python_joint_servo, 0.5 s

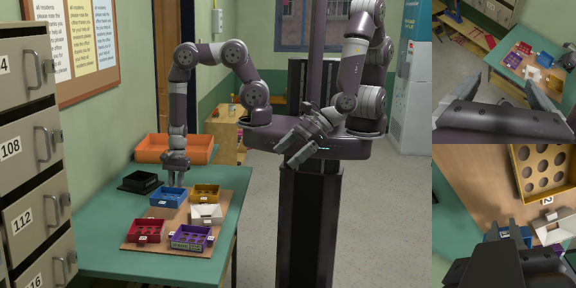R joints 75 27 54 97 89 10 11, 173 -455 872, 18 2 -98, -10 100 0, 24. L joints -17 -10 40 132 -56 -37 -154, 336 -14 1110, 39 -64 -66, -82 -57 8, 94. Torso joints 807. Base. Camera 1483 212 1515, -89 -34 -30, -36 93 0
right.servo_j([1.305, 0.475, 0.936, 1.696, 1.557, 0.176, 0.188])
right.gripper.move(0.024)
left.servo_j([-0.300, -0.176, 0.706, 2.300, -0.985, -0.637, -2.690])
left.gripper.move(0.094)
torso.move(0.807)
base.move(0.000, 0.000, 0.000)

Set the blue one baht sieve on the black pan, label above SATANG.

right.servo_j([1.348, 0.779, 0.392, 1.910, 1.022, 0.212, 0.298])
right.gripper.move(0.014)
left.servo_j([-0.302, -0.176, 0.707, 2.299, -0.984, -0.637, -2.690])
